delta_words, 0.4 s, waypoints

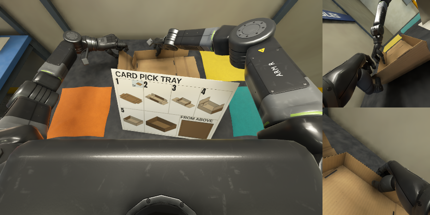R -28 537 587, -21 97 6, -26 -12 96, 0, tips 16 41 124, 22 54 125, 3 51 125, -12 49 121, -27 50 109. L -201 476 523, 51 82 26, -82 55 -13, 17, tips 17 -23 106, 18 -66 107, 6 -44 73, -10 -40 65, -21 -39 59. Base. Head 0 66. Camera 574, 0 92 39, 100 0 0

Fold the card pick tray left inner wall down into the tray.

R down 5 near 1 tipaway 0t496529485i498480491m501491495r501495497l500500500 L right 30 up 14 away 2 tipnear 5 cw 4 tipright 1 close 17t501484495i502513494m500500497r500500498l500500498 B500500500
